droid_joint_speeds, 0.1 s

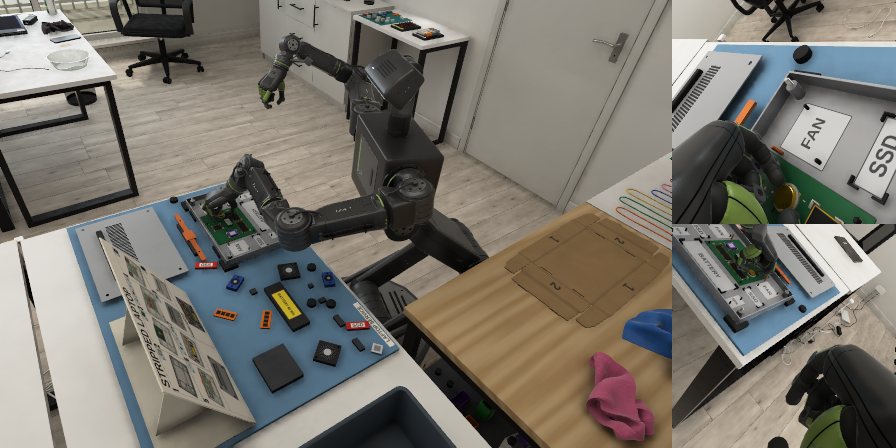R joints 91 106 -64 103 120 -87 -36, 304 -478 206, 0 0 -100, 76 64 0, 17, tips 17 24 107, 17 70 108, 7 43 74, -10 40 66, -21 39 59. L joints 80 3 -86 82 45 -78 71, 532 -103 18, 0 0 -100, -98 18 0, 11, tips 18 -28 106, 18 -63 107, 6 -45 66, -10 -41 59, -22 -41 54. Torso joints 256. Base. Camera 520 1072 954, -23 -74 -64, -97 25 7

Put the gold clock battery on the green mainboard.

[0.00, 0.00, 0.00, 0.00, 0.00, 0.00, 0.00, 0.82, 0.000, 0.000, 0.000, 0.000, 0.000, 0.000, 0.000, 0.000, 0.000, 0.000, 0.000, 0.000, 0.000, 0.000, 0.000, 0.06, 0.01, 0.05, 0.03, 0.05, -0.07, -0.02, 0.87, 0.000, 0.000, 0.000, 0.000, 0.000, 0.000, 0.000, 0.000, 0.000, 0.000, 0.000, 0.000, 0.000, 0.000, 0.000, 0.000, 0.000, 0.000, 0.00]
